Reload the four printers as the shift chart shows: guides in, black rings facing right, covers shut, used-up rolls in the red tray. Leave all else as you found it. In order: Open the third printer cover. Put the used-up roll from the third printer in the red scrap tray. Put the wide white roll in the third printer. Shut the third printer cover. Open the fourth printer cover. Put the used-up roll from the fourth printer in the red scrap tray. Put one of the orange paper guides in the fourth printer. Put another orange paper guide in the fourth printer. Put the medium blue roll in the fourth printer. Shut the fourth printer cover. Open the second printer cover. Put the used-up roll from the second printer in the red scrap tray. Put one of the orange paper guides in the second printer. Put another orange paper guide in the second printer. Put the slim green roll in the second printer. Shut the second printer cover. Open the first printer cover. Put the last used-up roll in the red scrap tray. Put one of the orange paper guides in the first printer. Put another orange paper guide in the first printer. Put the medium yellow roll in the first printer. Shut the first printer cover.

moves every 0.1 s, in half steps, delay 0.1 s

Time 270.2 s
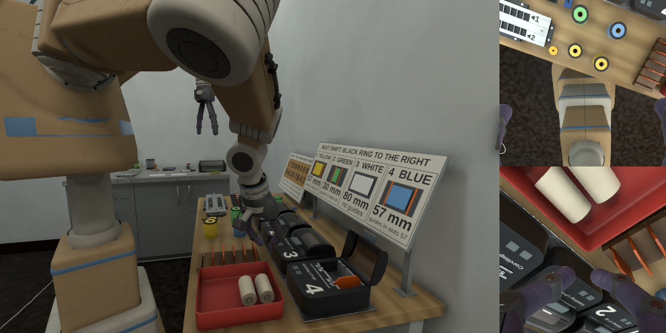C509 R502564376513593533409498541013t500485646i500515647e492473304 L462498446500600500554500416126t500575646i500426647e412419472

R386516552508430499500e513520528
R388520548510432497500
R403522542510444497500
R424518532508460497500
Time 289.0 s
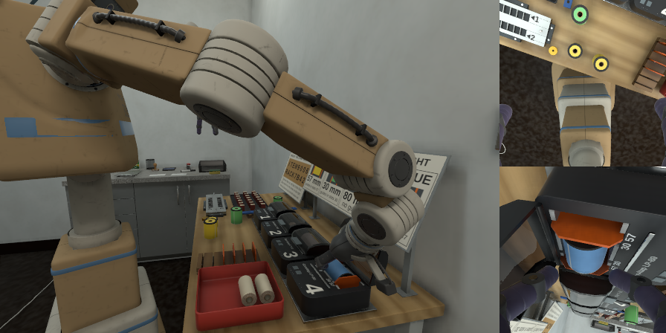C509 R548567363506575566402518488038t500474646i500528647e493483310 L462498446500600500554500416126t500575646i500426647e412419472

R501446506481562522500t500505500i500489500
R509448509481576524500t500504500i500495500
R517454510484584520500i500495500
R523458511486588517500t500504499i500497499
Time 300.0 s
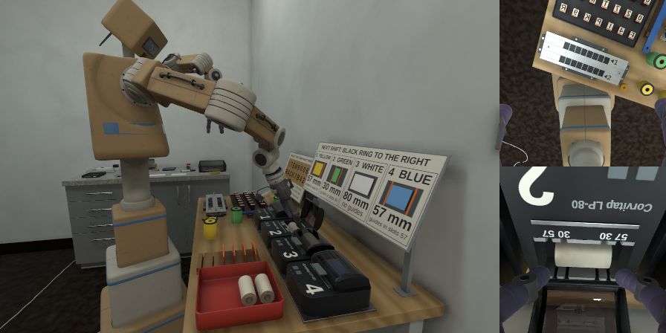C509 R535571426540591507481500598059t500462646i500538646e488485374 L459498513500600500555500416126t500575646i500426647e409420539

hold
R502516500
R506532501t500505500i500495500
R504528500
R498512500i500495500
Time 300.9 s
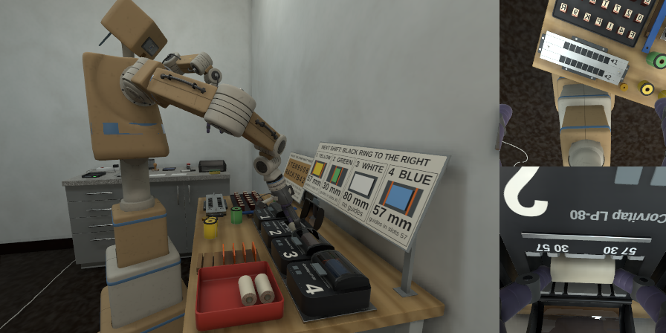C509 R537577426540591507482500598052t500465646i500534646e488487375 L459498513500600500555500416126t500575646i500426647e409420539

Rt500515497i500480496
Rt500515497
R496494500i500481496
R498474500
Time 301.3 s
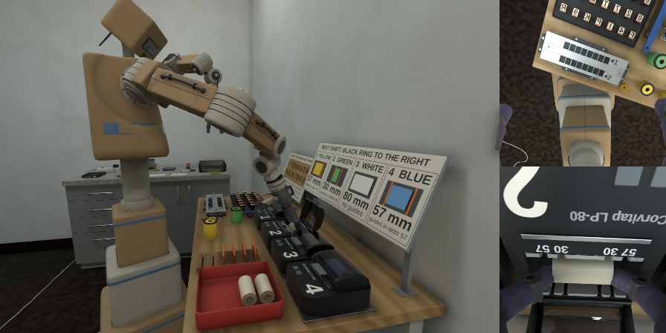C509 R537577426540591507481500598048t500467645i500532646e488487375 L459498513500600500555500416126t500575646i500426647e409420539

R496448498
R484422480500500502500t500511498i500482496
R468414458499500508500i500483496
R450422428498500514500t500510498i500484497
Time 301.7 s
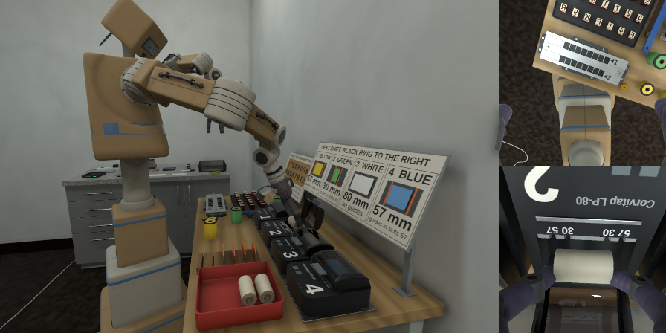C509 R535565423539592507481500598047t500468646i500531646e486480369 L459498513500600500555500416126t500575646i500426647e409420539

R434440406496500520500i500485497
R424458391495500524500t500510498i500486497
R422474387495502526500
R420490385495502528500t500509498
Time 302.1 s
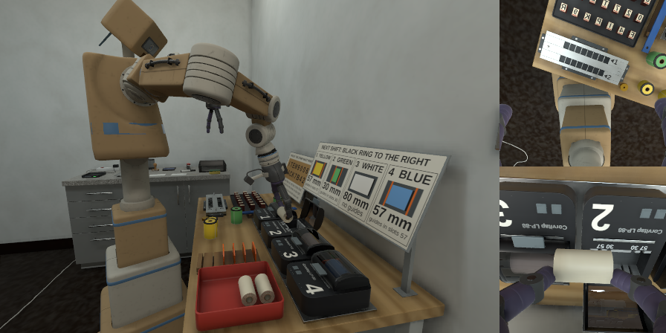C509 R521555404527596505481500598047t500468646i500532646e475468355 L459498513500600500555500416126t500575646i500426647e409420539

R420504385495500528500
R422516389495500526500
R424526391495500526500
R424538391495500526500e468480482
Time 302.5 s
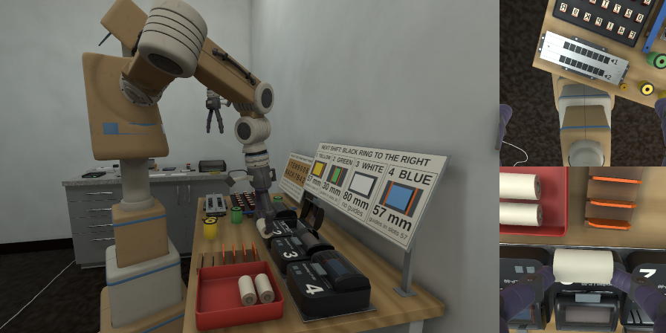C509 R505557380509600501482500598047t500468646i500532646e464458348 L459498513500600500555500416126t500575646i500426647e409420539

R431544398496500522500
R445542419498500518500
R456534441497500512500
R475518471497500506500
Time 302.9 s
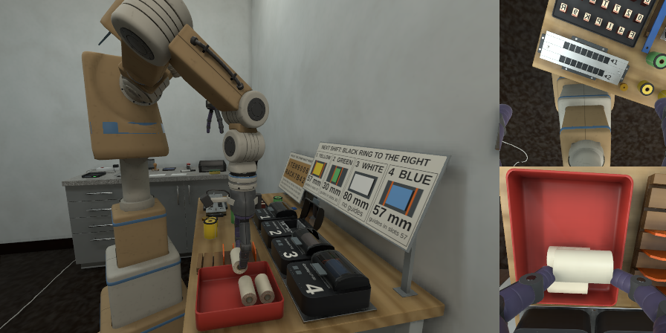C509 R493566362495600500482499598047t500468646i500532646e461456346 L459498513500600500555500416126t500575646i500426647e409419539

hold
hold
hold
R500518502500500498500
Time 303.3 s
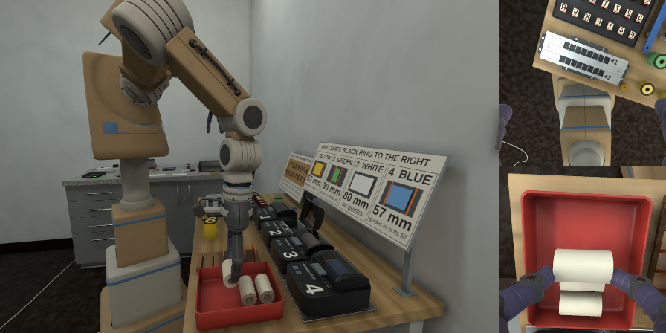C509 R490568358493600499482500598047t500468646i500532646e461457346 L459498513500600500555500416126t500575646i500426647e409419539

R500540502500502498500
R500552500
R498548500t500507499i500489498
R498530502500500498500t500502500i500496500
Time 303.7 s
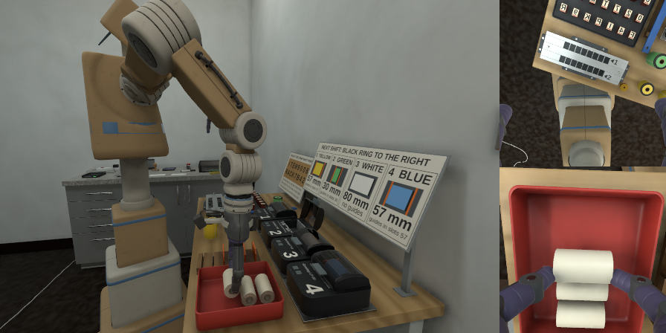C509 R491577358493600499483500598047t500468646i500532646e466462348 L459498513500600500555500416126t500575646i500426647e409419539

R496512502t500499500i500501500
Rt500497500i500503500
Rt500495500i500505500
hold
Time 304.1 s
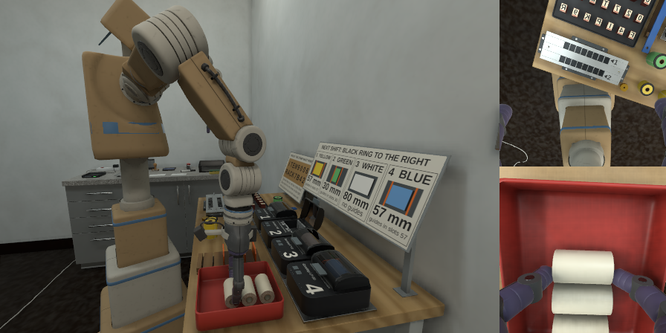C509 R490580358494600499483500598052t500466646i500534647e466463349 L459498513500600500555500416126t500575646i500426647e409419539

hold
hold
hold
hold
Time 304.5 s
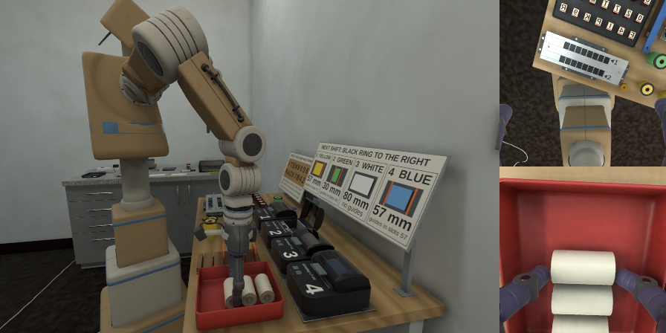C509 R490580358494600499483500598059t500462646i500537647e466463349 L459498513500600500555500416126t500575646i500426647e409419539

R498474500
R496452502500498500500t500506500i500494500
R493446511504490500500t500512500i500488500
R489456523508478501500t500512500i500488500
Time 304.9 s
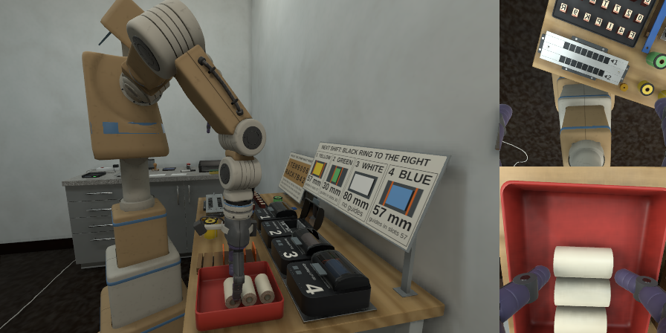C509 R490575359494600499481500598054t500464646i500535647e463459347 L459498513500600500555500416126t500575646i500426647e409419539

R488466533514458498500t500512500i500488500
R485476541523440496500t500512500i500488500
R483484544527430495500t500506500i500494500
R483490544527426491500t500508497i500488496
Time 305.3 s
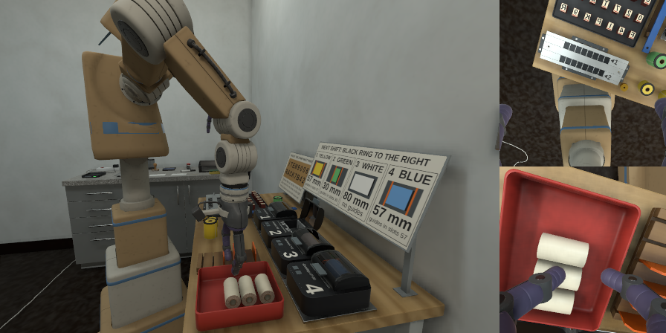C509 R488569366494599509450489586025t500480646i500521647e460455346 L459498513500600500555500416126t500575646i500426647e409419539

R483492544528426487500t500504500i500495500e492498497
R483494546528426485500t500508497i500488496e494502497
R481498546528426481500t500515494i500479490e496502498
R481502546528426479500t500503500i500495499
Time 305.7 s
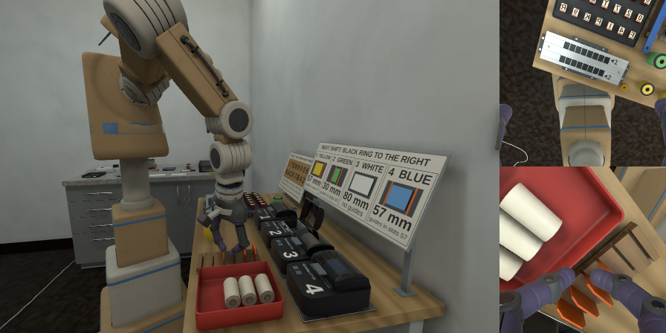C509 R486568375494597523416482552011t500486645i500514645e459454345 L459498513500600500555500416126t500575646i500426647e409420539

R483504546529430475500t500507498i500490496
R483508544527434475500t500493503i500510505
R483508542521450478500t500494502
R484508538514466485500i500509504
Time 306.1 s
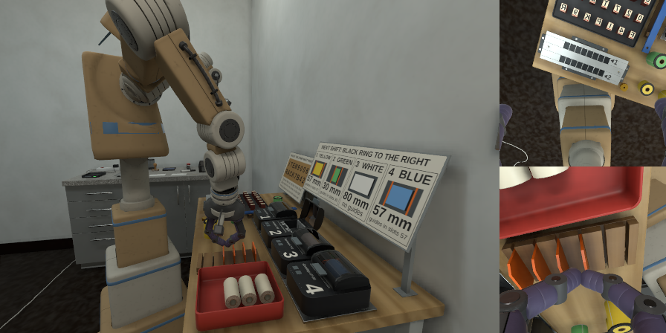C509 R482570386493591540400494496001t500490644i500507644e460456346 L459498513500600500555500416126t500575646i500426647e409420539

R489504525507484491500
Rt500499501
hold
hold
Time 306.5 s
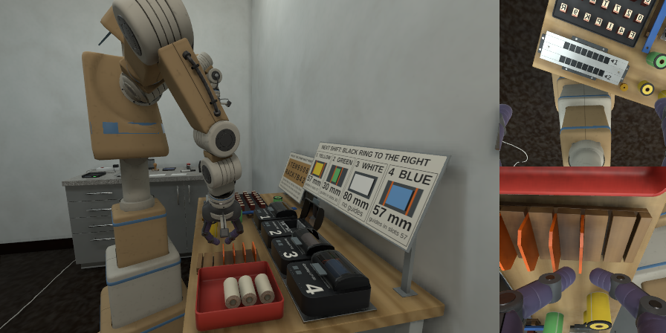C509 R481571390494590543401500485012t500485646i500514647e461457346 L459498513500600500555500416126t500575646i500426647e409419539

R498516500500500500500
R498530502t500505500i500495500
R498526502
R498512500t500506500i500495500
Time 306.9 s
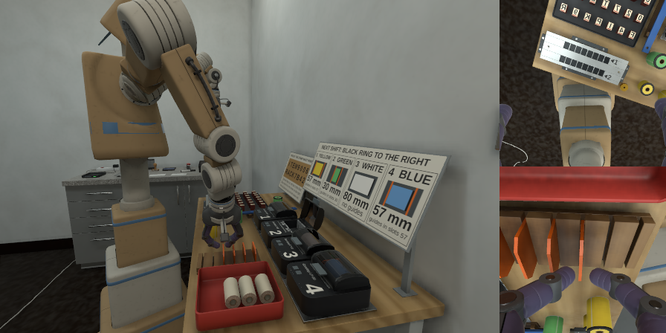C509 R481575390493590544401500485009t500487646i500512647e464460347 L459498513500600500555500416126t500575646i500426647e409420539

Rt500506500i500495500
Rt500505500i500495500
Rt500501500i500497500
R498498502t500510495i500485492
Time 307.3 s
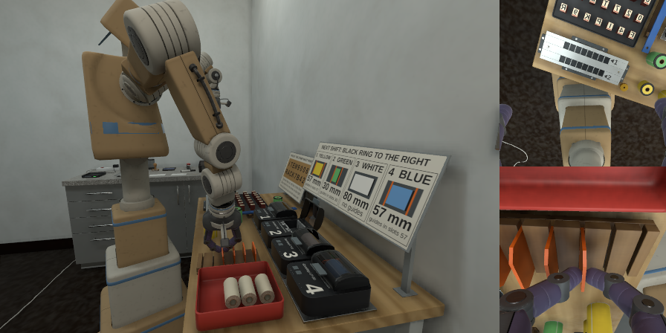C509 R481576390494590543401500485000t500492647i500509647e464461347 L459498513500600500555500416126t500575646i500426647e409419539

R498494502t500519488i500471482
R498472502t500527483i500463473
R502444502498504500500t500525484
R523416515496520504500t500525484
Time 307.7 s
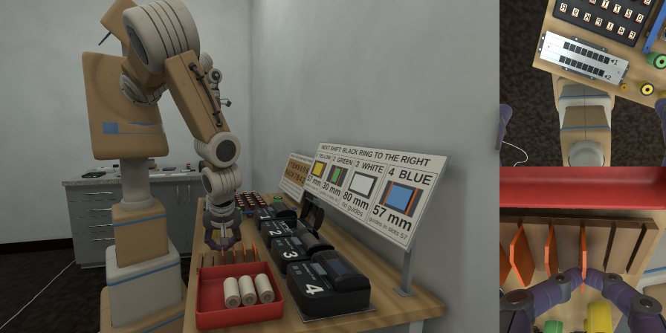C509 R481573390494590543401500486000t500494645i500507646e461457346 L459499513500600500555500416126t500575646i500426647e409419539

R547406529491540505500
R574414544489562505500t500525485
R592438557487576505500
R604464564491582505500
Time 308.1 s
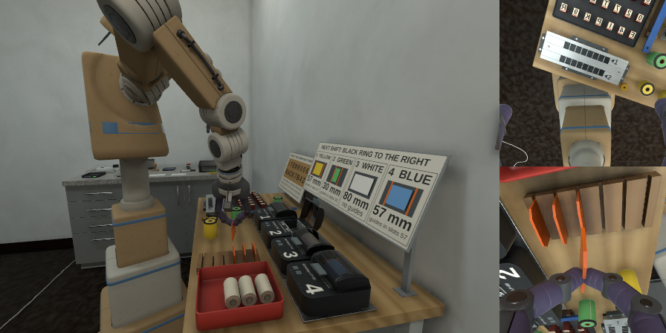C509 R493556396505593538402498519000t500494645i500507646e458452345 L458498513500600500555500416126t500575646i500426647e409420539

R611482567496586502500
R611500567500586498500
R609516566503586494500
R603532566507584493500
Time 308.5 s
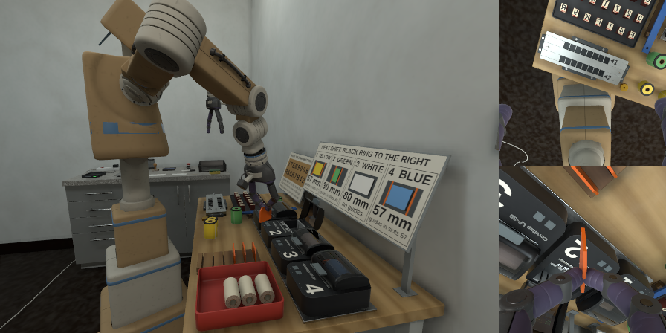C509 R517554409523593527430497571000t500494645i500507646e472466353 L459499513500600500554500416126t500575646i500426647e409419539

R598544563509582489500
R571546546509562491500
R545542531507542491500e533540548
R521526514503522494500e517520526
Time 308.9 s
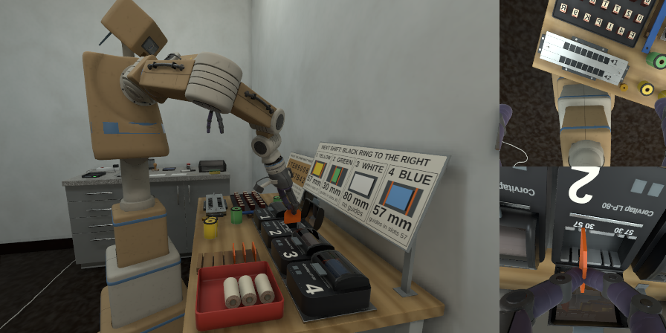C509 R535563420539591517473494596000t500494645i500507646e483479365 L459498513500600500555500416126t500575646i500426647e409419539

hold
hold
R496498500500500498500
hold
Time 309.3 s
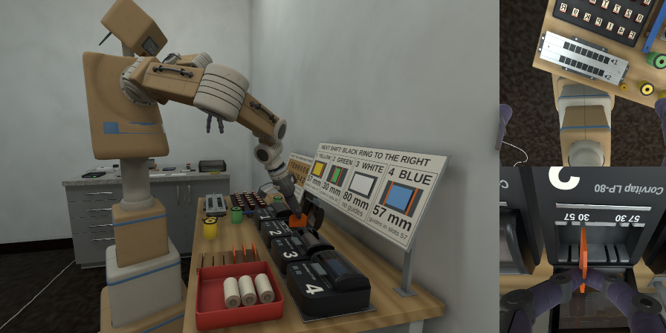C509 R537565421542590515479494598000t500494645i500507646e484479366 L459498513500600500555500416126t500575646i500426647e409419539

hold
hold
hold
R496500500
R496502500502500502500
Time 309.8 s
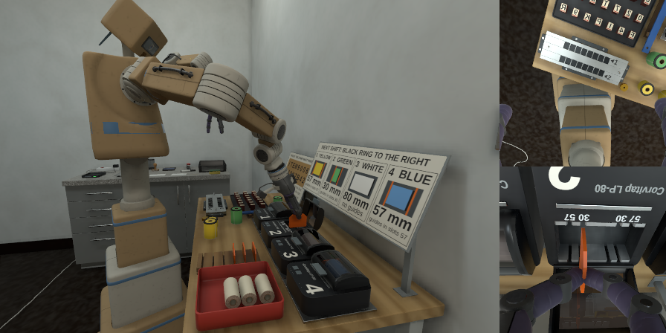C509 R537566421542590515479494598000t500494645i500507646e484480366 L459498513500600500555500416126t500575646i500426647e409419539

R498504502
R498504502500500500500
R496506502
R496508500
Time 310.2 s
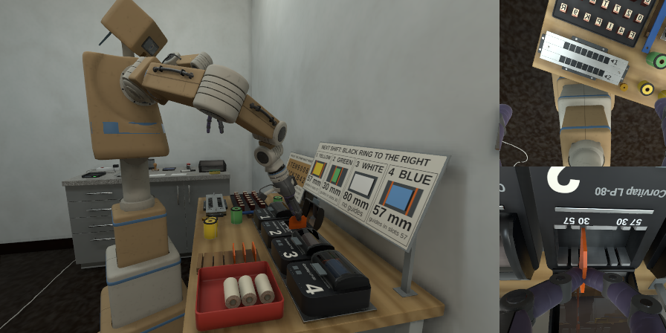C509 R537567421541590515479493598000t500494645i500507646e484480367 L459498513500600500555500416126t500575646i500426647e409419539

R496508500
R496508500
R498508502
R498508502
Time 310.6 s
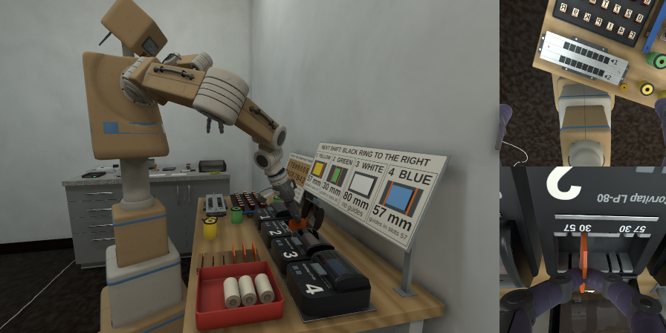C509 R537570421541590515479493598000t500494645i500507646e484481367 L459498513500600500555500416126t500575646i500426647e409419539

R496508502
R496508500
R498508500
R498508500t500519489i500471482
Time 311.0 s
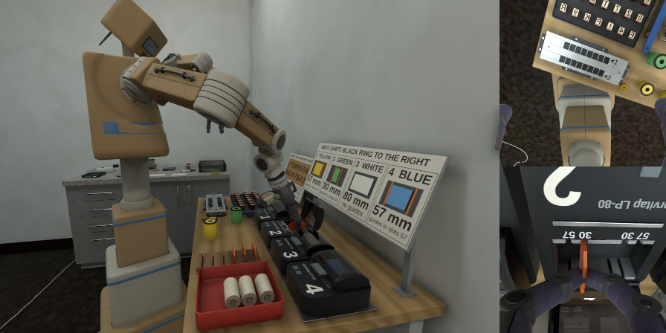C509 R537572421541590515479493598000t500494645i500507646e484483368 L459498513500600500555500416126t500575646i500426647e409419539

R498506500t500507497i500489495
R496504500t500499500i500501500
Rt500497500i500503500
Rt500495500i500504500
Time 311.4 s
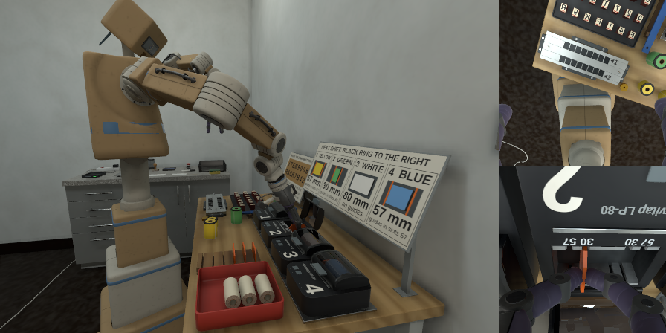C509 R537574421541590515479493598000t500492646i500508646e484483368 L459498513500600500555500416126t500575646i500426647e409419539

Rt500493500i500506500
hold
hold
R494480499i500501500
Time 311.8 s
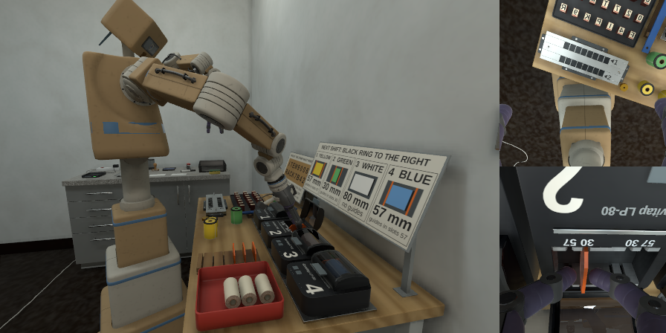C509 R537574421541590515479493598012t500485646i500514646e484483368 L459498513500600500555500416126t500575646i500426647e409419539

R487464494498496500500
R464458478496478504500
R438466461491458507500
R421478451491438507500
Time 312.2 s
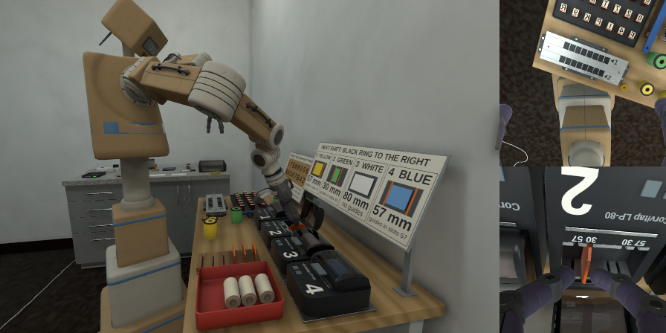C509 R531567417537591518466496594013t500485646i500515646e480477362 L459498513500600500555500416126t500575646i500426647e409419539

R411486446491422509500
R411494446493416507500
R413498446498416504500
R413504446502416502500
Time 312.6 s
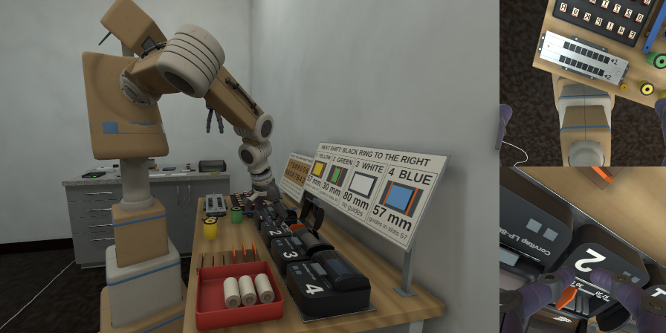C509 R512566406519594529420498560013t500485646i500514646e471466352 L459498513500600500555500416126t500575646i500426647e409419539

R415506446504416500500
R416510444508416497500
R417512447513422495500
R430512456513438495500
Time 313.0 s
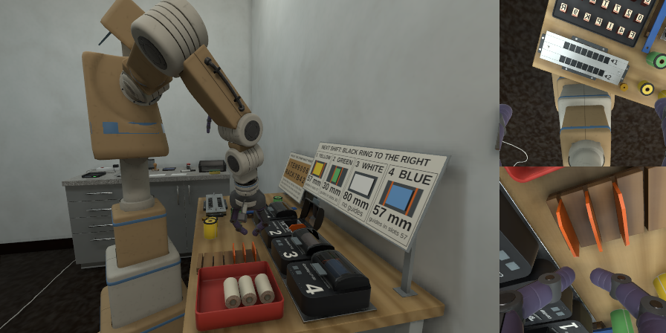C509 R495569395500592540400498505013t500485646i500514646e466459348 L459498513500600500555500416126t500575646i500426647e409419539

R447510468511458495500
R468506482506478497500
hold
hold
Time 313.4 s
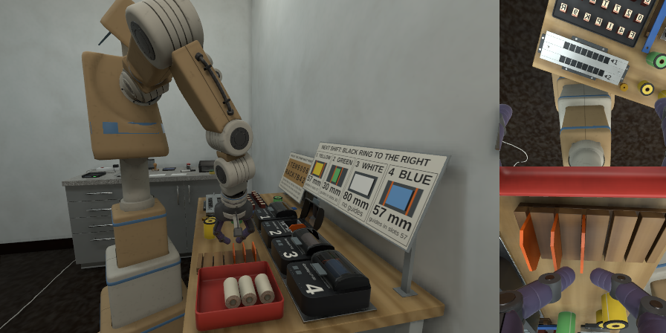C509 R488571391494590544401501486013t500485646i500514646e465458348 L459498513500600500555500416126t500575646i500426647e409419539

hold
R498516502498500502500
R496532502t500504500i500495500
R496526500
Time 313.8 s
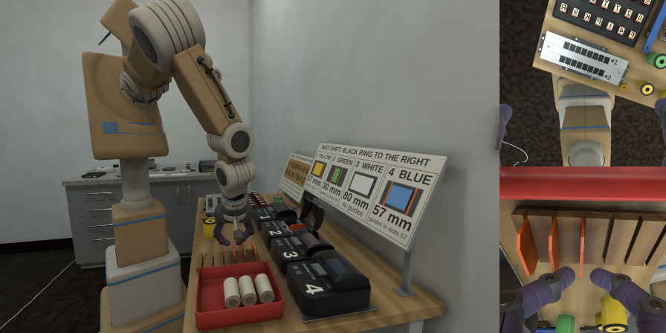C509 R488574391493590544401499485012t500485646i500514646e467461349 L459498513500600500555500416126t500575646i500426647e409419539

R496512500498500500500t500504500
Rt500504500i500495500
R498498502t500504500i500495500
Rt500504500i500495500
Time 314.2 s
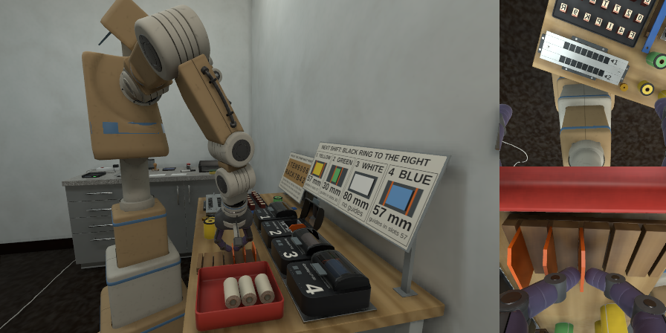C509 R487576391493590543401499485002t500490646i500509647e467462349 L459498513500600500555500416126t500575646i500426647e409419539

Rt500501500i500498499
R498494500t500510495i500484492
R498474502t500519489i500471482
R502450504498504500500t500525484i500464474e481472490
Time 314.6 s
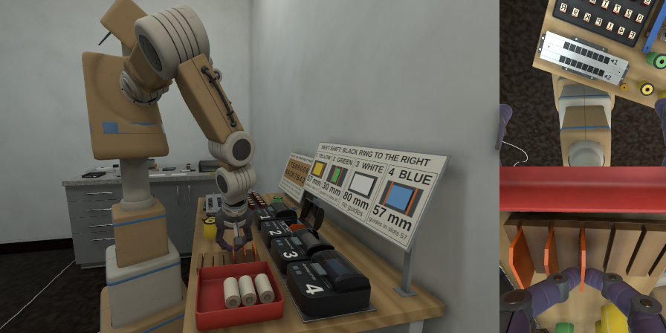C509 R488575391493590543401499485000t500492645i500506646e467461349 L459498513500600500555500416126t500575646i500426647e409419539

R516424518496518502500e470462485
R536412536492538503500t500524485i500464475
R560422555489560505500
R579448569489574507500
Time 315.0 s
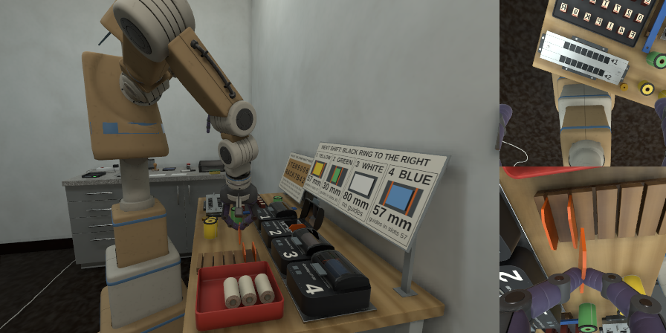C509 R495559397502592538401498511000t500493645i500506646e462454347 L458498513500600500555500416126t500575646i500426647e409419539

R592470581491584505500
R592488581494586501500
R591502583498586498500
R591512583503586494500
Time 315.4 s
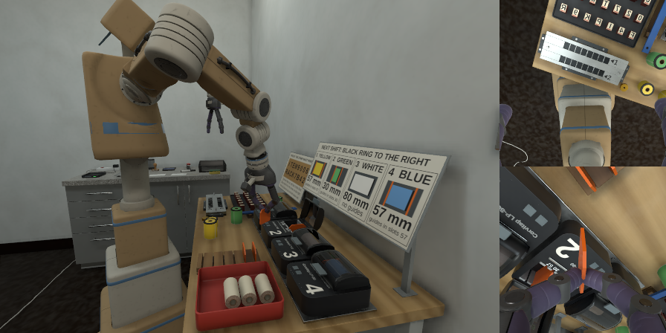C509 R515556413520594528424497565000t500493645i500506646e473466353 L459499513500600500554500416126t500575646i500426647e409420539

R589524582507586493500
R582532576509582491500
R562536557509564491500
R538532536507542491500
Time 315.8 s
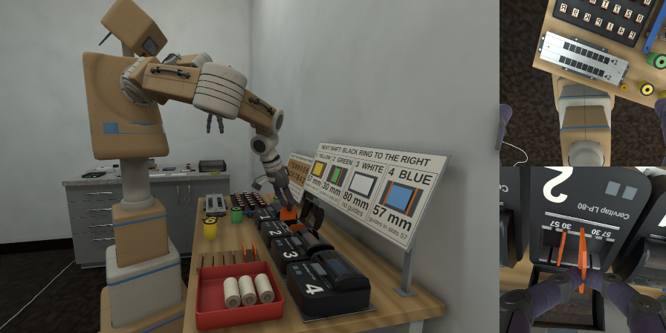C509 R534562428537591517470494595000t500493645i500506646e485482369 L459498513500600500555500416126t500575646i500426647e409419539

R514522516505524494500
hold
R496500500
hold
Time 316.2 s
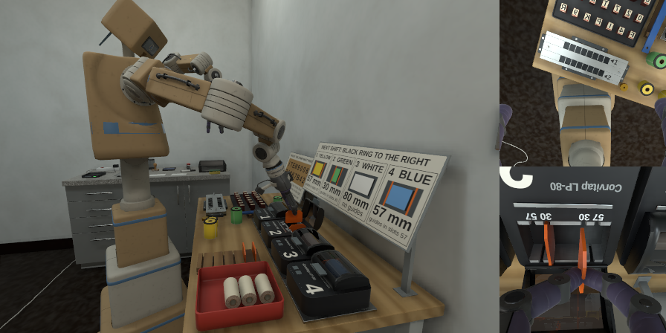C509 R536565430541590515480493598000t500493645i500506646e486485372 L459498513500600500555500416126t500575646i500426647e409419539

R498498502
R496500502500496498500
R494500503502496498500
R494500501
R496502500
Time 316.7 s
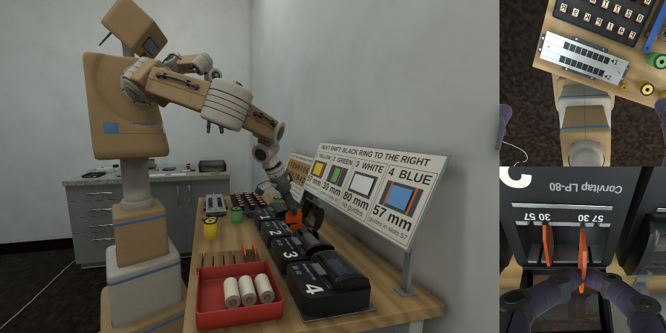C509 R536566430541590516479493597000t500493645i500506646e486485371 L459498513500600500555500416126t500575646i500426647e409419539

R498506500500498500500
R498508500
R496508502
R496508502
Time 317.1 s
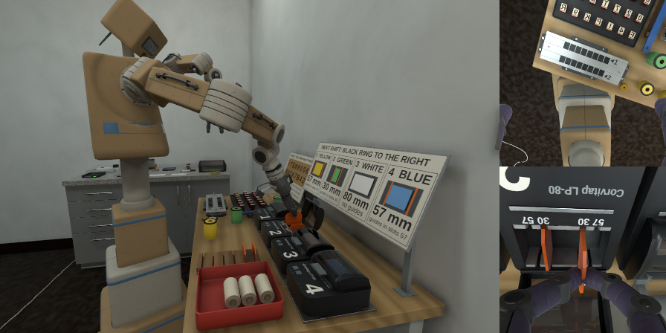C509 R536568430541590517478492597000t500493645i500506646e485486371 L459498513500600500555500416126t500575646i500426647e409419539

R496508500
R498508500
R498508502
R496508502
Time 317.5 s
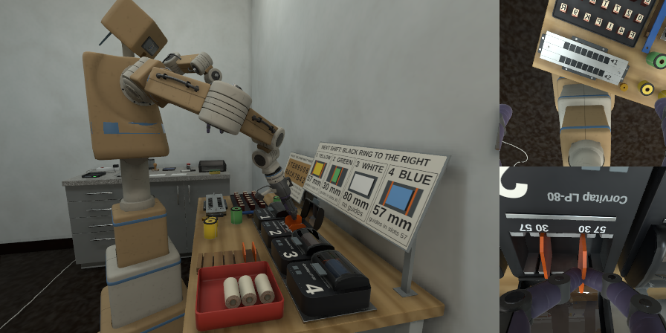C509 R536570430541590517478492597000t500493645i500506646e485487372 L459498513500600500555500416126t500575646i500426647e409419539

R496508502
R498508500
R498508500t500518490i500472482
R496506500t500506497i500489495
